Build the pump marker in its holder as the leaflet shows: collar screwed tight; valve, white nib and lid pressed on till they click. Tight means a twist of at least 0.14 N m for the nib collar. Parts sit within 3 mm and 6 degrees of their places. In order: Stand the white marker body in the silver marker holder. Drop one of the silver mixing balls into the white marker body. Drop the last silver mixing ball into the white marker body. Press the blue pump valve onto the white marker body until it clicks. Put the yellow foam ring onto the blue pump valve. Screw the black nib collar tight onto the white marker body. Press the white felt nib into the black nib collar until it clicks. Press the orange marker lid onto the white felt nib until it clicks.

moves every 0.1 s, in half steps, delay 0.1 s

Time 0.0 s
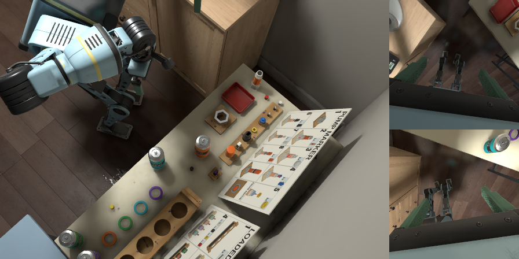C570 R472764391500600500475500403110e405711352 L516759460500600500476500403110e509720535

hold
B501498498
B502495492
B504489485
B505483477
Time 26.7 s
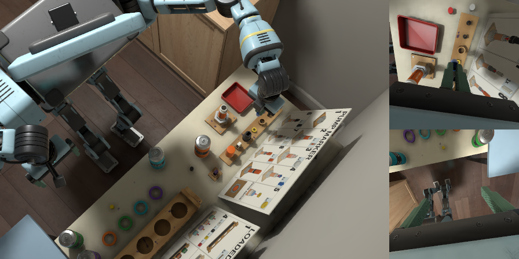C570 R416764318500600500433500426110e339711316 L565805380501600500572500430006e537748451

L418454507
L411460508
L413472509
L420484508
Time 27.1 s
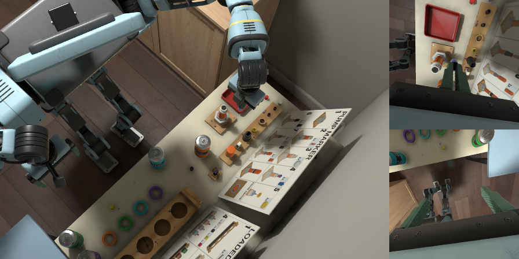C570 R416764319500600500433500426110e339711316 L547796381501600500572499430006e535742457

L441500504
L464510503
L483510502
hold
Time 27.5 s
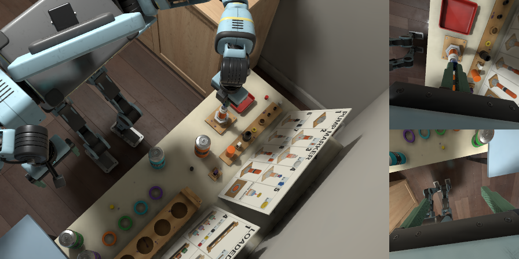C570 R416764319500600500433500426110e339711316 L536796383500600500572500430006e535741460

hold
hold
L501502498
L501506498
L501512498e499498497
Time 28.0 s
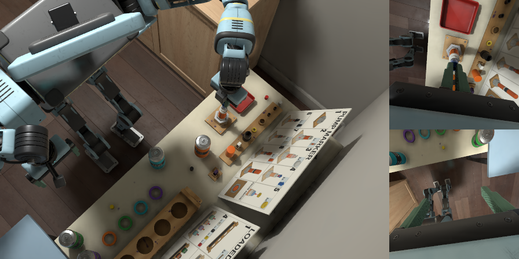C570 R416764319500600500433500426110e339711316 L536797382500600500572500430006e535741460

L500520500
L500528500
L500532500
L500534500
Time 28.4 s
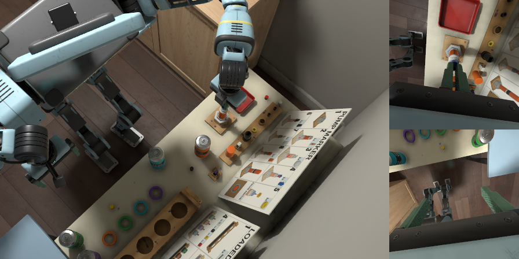C570 R416764319500600500433500426110e339711316 L536801382500600500572500430006e535742460

L502530501
L501530503
hold
hold
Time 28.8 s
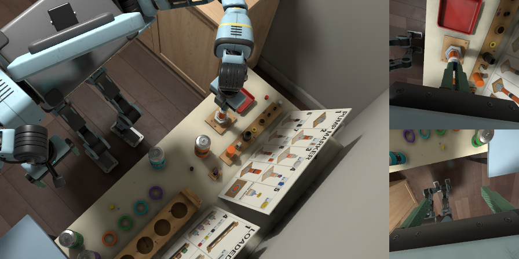C570 R415764319500600500433500426110e339711316 L536804382501600500572499430006e536743460

L502508501
L502502501501502503515
L502500501
L500500500500500500500
hold
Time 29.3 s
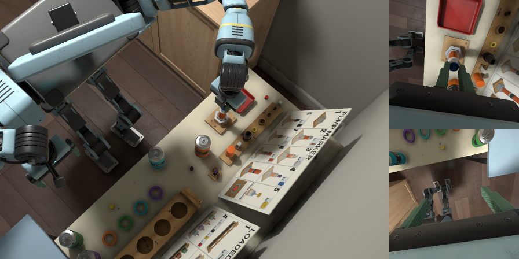C570 R416764318500600500433500426110e339711316 L536804382499600500571500430021e536744460

hold
hold
L502484501500500500509
L505468498
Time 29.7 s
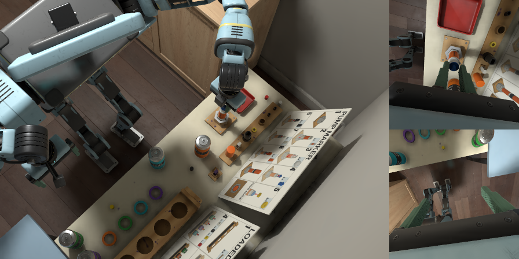C570 R416764319500600500433500426110e339711316 L536804382500600500571500430021e536744460

L515468494
L526480490e496488486
L544494483
L556504478
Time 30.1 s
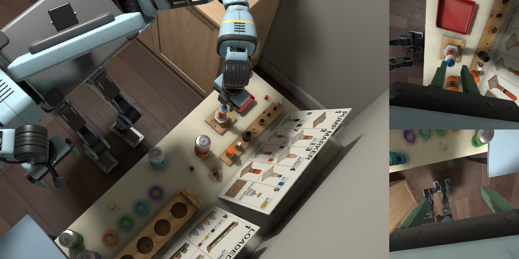C570 R416764319500600500433500426110e339711316 L539798381500600500571500430030e535741458

L560520478
L563530478
L560542478
L557550479
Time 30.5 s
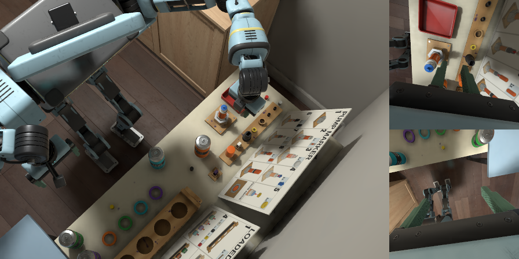C570 R416764319500600500433500426110e339710316 L553802376499600500571500430030e536746450

L549556482e502528467
L538558485e501526473
L528560491e503528479
L520560493e504532484
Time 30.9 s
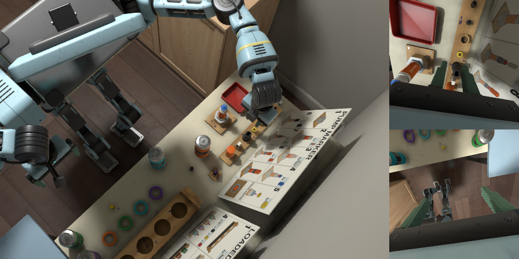C570 R416764319500600500433500426110e339711316 L562813373499600500571501430030e536751445

L512556495e502526488
L506542497
L503524499
hold
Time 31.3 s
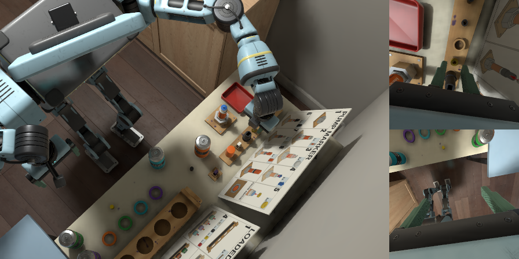C570 R416764319500600500433500426110e339711316 L565825371500600500571500430030e537756442

hold
hold
L498508499
L498518499
L498522499
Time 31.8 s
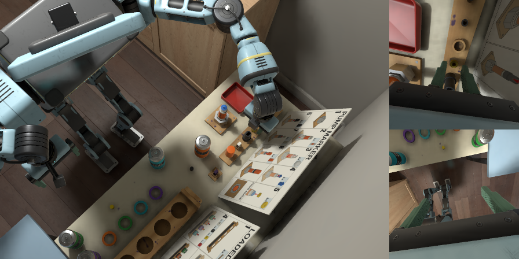C570 R416764319500600500433500426110e339711316 L565826371500600500571500430030e537757442

L500516500
L500510500
hold
hold
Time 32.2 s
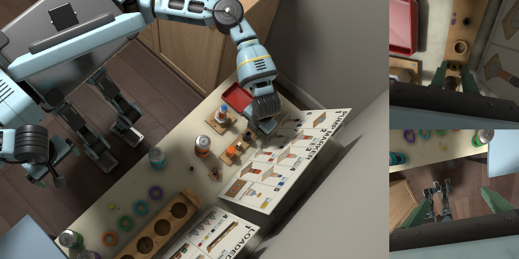C570 R416764319500600500433500426110e339711316 L565830371500600500571500430030e537759442

L500500500500500500483
hold
hold
hold
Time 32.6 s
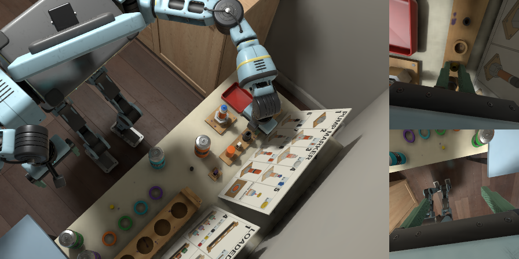C570 R416764319500600500433500426110e339711316 L565830371500600500571500430017e537759442

hold
hold
L499478502
L496454503
L489440503
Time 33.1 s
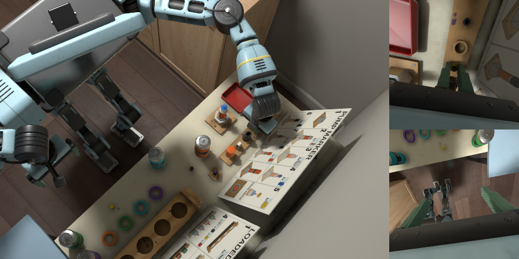C570 R416764318500600500433500426110e339711316 L565828372500600500571500430016e537758442

L478438506
L468436512e497460521
L462434515
L450434520
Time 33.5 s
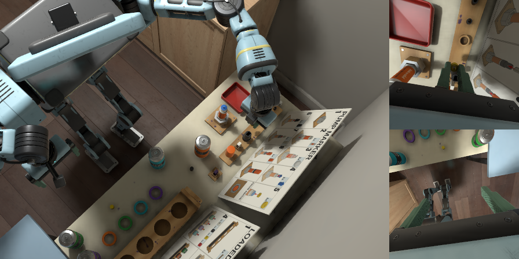C570 R416764318500600500433500426110e339711316 L561815373500600500571500430016e537751446

L440438522
L434446525
L434456525
L437472522e494476527
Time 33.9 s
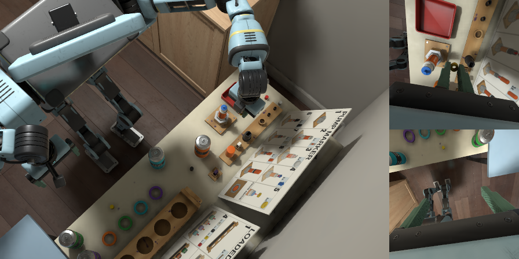C570 R416764319500600500433500426110e339711316 L549802378500600500571500430016e536744454

L445486520
L463504514
L477516508
L489514503
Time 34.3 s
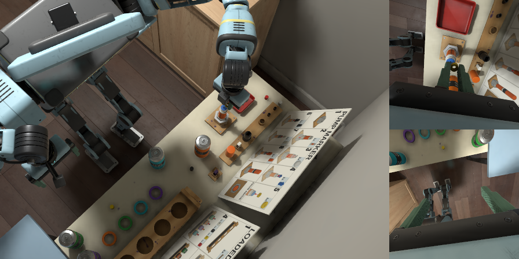C570 R416764319500600500433500426110e339711316 L537798382500600500571500430016e535741459

hold
hold
hold
L500502500
L499504502
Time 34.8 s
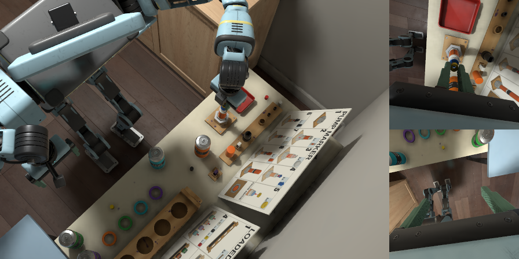C570 R416764319500600500433500426110e339711316 L536800382500600500571500430016e535742460

L499508502
L500512500
L500516500
L500514500
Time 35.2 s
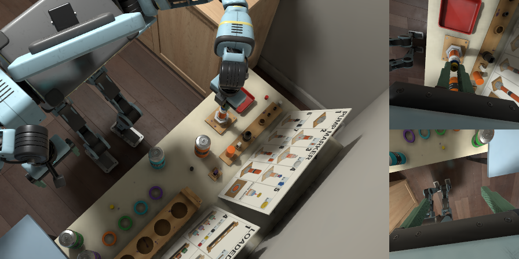C570 R416764319500600500433500426110e339711316 L536802382500600500571500430016e535742460

L500508500
hold
hold
L500502500500500500512
hold
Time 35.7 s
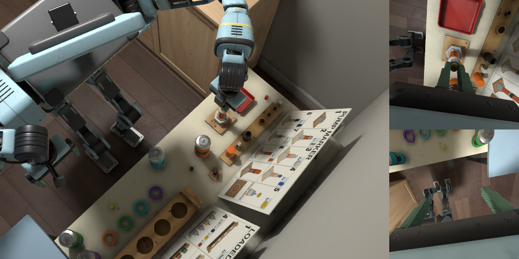C570 R416764319500600500433500426110e339711316 L536803382500600500571500430016e536743460

hold
hold
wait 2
L503484499500500500513
L507472495500498500500
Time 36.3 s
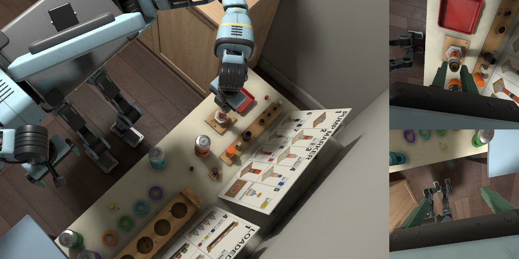C570 R416764319500600500433500426110e339711316 L536804382500600500571500430028e536743460

L518474485
L530484475500496500500
L541496463e496496461
L548506458500496500500
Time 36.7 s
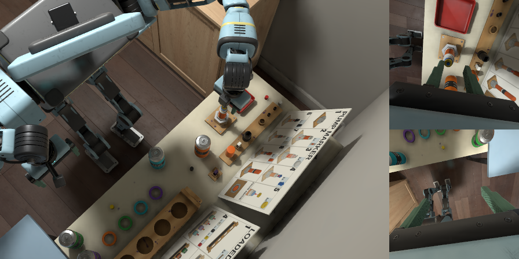C570 R416764319500600500433500426110e339711316 L539799379500600500573500431041e535742457

L552518456500496500500
L553528458500496500500
L546534462501496498500
L538538469499496497500
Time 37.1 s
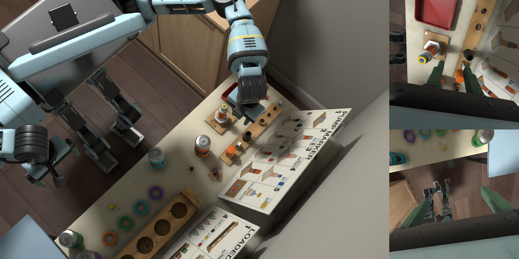C570 R416764319500600500433500426110e339711316 L550802370499600500575501433041e535744446

L530542475498496499500
L521544482
L513542489500498500500e499516481
L508536493
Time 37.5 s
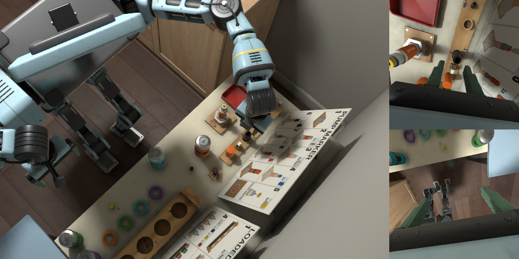C570 R416764319500600500433500426110e339711316 L557811365499600500576501435041e535750439

L504520497499498497500
L500508500
hold
hold
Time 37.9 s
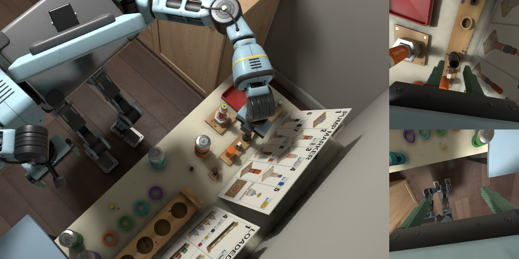C570 R416764319500600500433500426110e339711316 L558816364500600500577500436041e535752437

L500516500
L500532500
L502544501
L502546501
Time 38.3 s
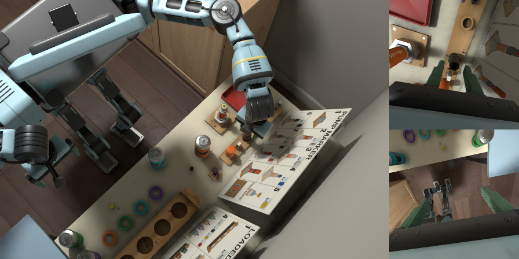C570 R416764319500600500433500426110e339711316 L558819364500600500577500436041e535753437

L500542500
L498532499
L500518500
hold
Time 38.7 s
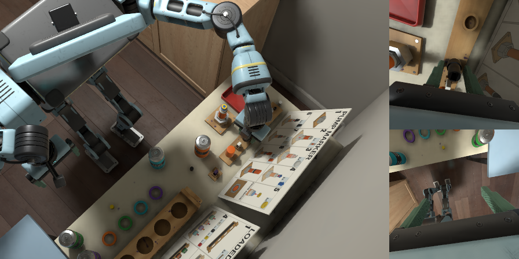C570 R416764319500600500433500426110e339711316 L558828364500600500577500436041e535758437

hold
L500500500500500500477
hold
hold
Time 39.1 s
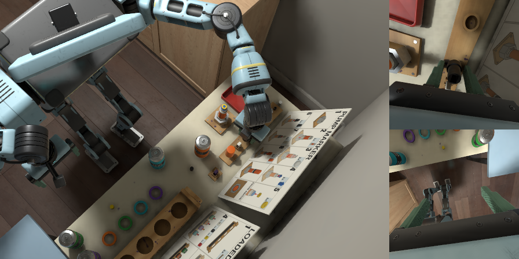C570 R416764319500600500433500426110e339711316 L558829364500600500577500436037e536758437

hold
hold
hold
L497478501
L496454503e498470503
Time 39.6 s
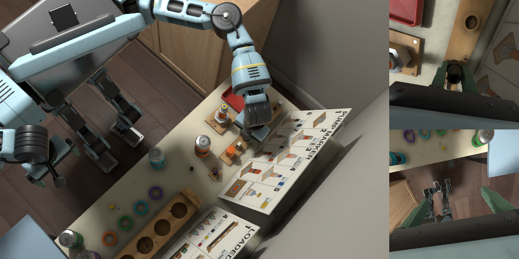C570 R416764319500600500433500426110e339711316 L558829364500600500577500436029e536758437

L492436507
L484432512
L478430520
L469430526
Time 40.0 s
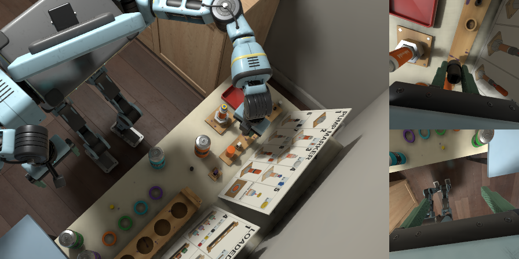C570 R416764318500600500433500426110e339711316 L556815366501600500577499436029e535752439

L462434531
L456440537e496460544
L453450540
L450460541
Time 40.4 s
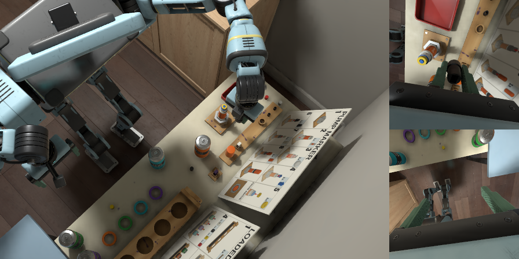C570 R416764319500600500433500426110e339711316 L547801373501600499577499436029e535744448

L453474540
L459488537
L469506526
L481516514
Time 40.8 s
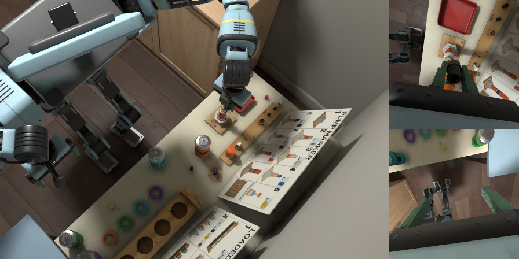C570 R416764319500600500433500426110e339711316 L538797381501600500577499436029e535740458

L493514505
L499506502
hold
hold
L500506500
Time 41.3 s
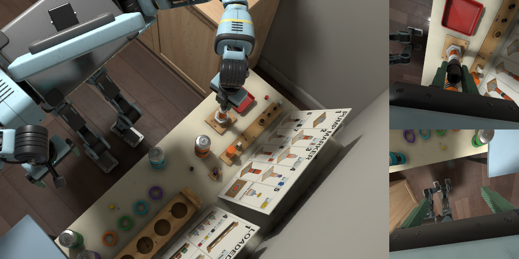C570 R416764319500600500433500426110e339711316 L536799383500600500577500436029e535741460

L501514498
L501520498
L500520500
L499520502
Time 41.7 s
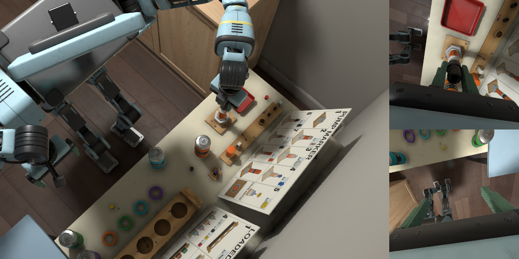C570 R416764319500600500433500426110e339711316 L536801382500600500577500436029e535742460

L500516500
hold
L500504500
hold
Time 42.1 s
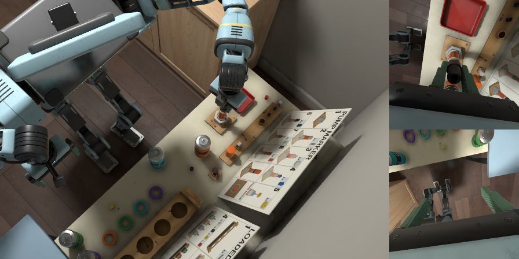C570 R416764319500600500433500426110e339710316 L536804382500600500577500436029e536744460

hold
L500504500500528500500e499498497
L500506500500556500500
L500506500500582500500
L500506500500602500500e503512502
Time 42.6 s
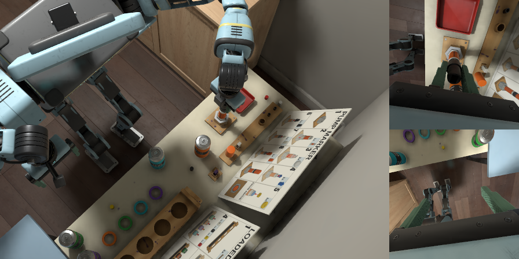C570 R416764319500600500433500426110e339711316 L536804382500600500563500423029e536744460

L500506500500612500500
L500506500502612501500
L502506501502612501500e503510499
L502506501500614500500
